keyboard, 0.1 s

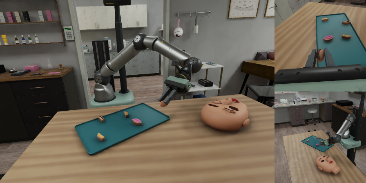R 106 266 605, -68 57 -46, -56 -1 83, 23. Camera 363, -2 34 94, 100 5 0

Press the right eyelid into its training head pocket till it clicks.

> d11 r4 s1 q4 x23
